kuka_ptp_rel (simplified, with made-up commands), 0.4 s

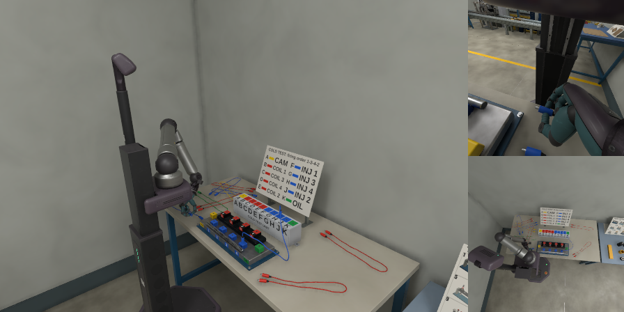R joints -61 69 -28 125 -138 -50 6, 175 26 43, -1 -50 -87, -100 3 0, 2, tips 18 35 105, 18 58 107, 6 45 63, -10 43 56, -22 42 51. Torso joints 803. Base. Camera -485 -1314 903, 56 76 -32, 79 -61 -4

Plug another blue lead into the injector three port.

PTP_REL {A1 10.36, A2 -7.53, A3 -4.30, A4 5.63, A5 2.35, A6 2.33, A7 -8.94}
GRIP(0.0)
